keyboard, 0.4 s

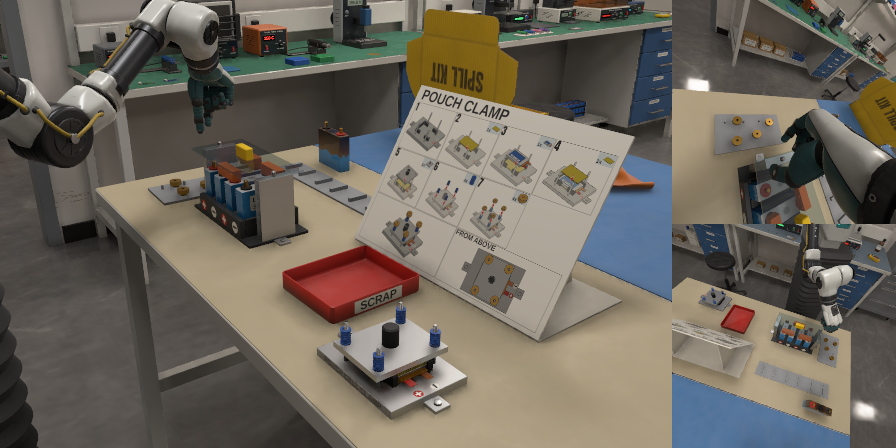R -266 342 1311, -7 100 -3, 9 3 100, 24, tips 15 19 124, 15 74 126, 6 44 74, -10 40 66, -22 39 59. Base. Camera 514, 0 40 92, 100 1 0

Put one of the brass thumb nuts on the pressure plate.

> a65 f54 w63 i1 q23 l2 x1
